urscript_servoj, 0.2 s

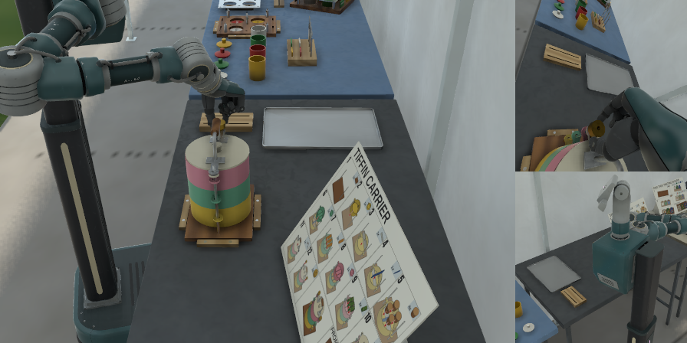R joints 99 119 -108 134 102 -55 -38, 287 -325 199, 0 0 -100, 69 72 -1, 15, tips 14 26 125, 15 67 126, 6 44 73, -9 40 65, -21 40 59. Torso joints 773. Base. Camera 125 -1462 867, 17 80 -58, 97 -22 -1
servoj([1.7270, 2.0806, -1.8823, 2.3302, 1.7734, -0.9647, -0.6702])
rq_move(216)
set_thumb([0.014, 0.026, 0.125])
set_index([0.015, 0.067, 0.126])
set_middle([0.006, 0.044, 0.073])
set_ring([-0.009, 0.040, 0.065])
set_little([-0.021, 0.040, 0.059])
set_torso([0.773])
set_base([0.000, 0.000, 0.0000])

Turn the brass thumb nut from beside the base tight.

servoj([1.7263, 2.0810, -1.8811, 2.3310, 1.7723, -0.9654, -0.6683])
rq_move(203)
set_thumb([0.008, 0.024, 0.125])
set_index([0.021, 0.070, 0.126])
set_ring([-0.009, 0.041, 0.065])
set_base([0.000, 0.000, -0.0004])
